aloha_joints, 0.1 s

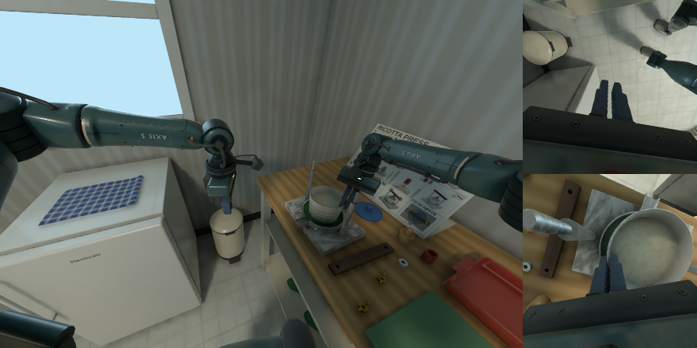R joints 94 24 -110 50 -59 84 -133, 577 -187 982, -20 22 -95, 44 89 12, 4. L joints 113 40 -114 107 -76 77 -19, 442 163 1043, 1 1 -100, -99 -16 -1, 8. Torso joints 447. Base. Head 10 34. Camera 117 15 1393, 81 14 -57, 17 -99 0
[1.974, 0.690, -1.984, 1.863, -1.323, 1.347, -0.333, 0.07, 1.640, 0.417, -1.915, 0.877, -1.026, 1.466, -2.317, 0.03, 0.447, 0.000, 0.000, 0.000, 0.167, 0.600]

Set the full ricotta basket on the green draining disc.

[1.974, 0.691, -1.984, 1.864, -1.323, 1.347, -0.333, 0.08, 1.641, 0.415, -1.915, 0.878, -1.026, 1.467, -2.314, 0.12, 0.447, 0.000, 0.000, 0.000, 0.167, 0.600]
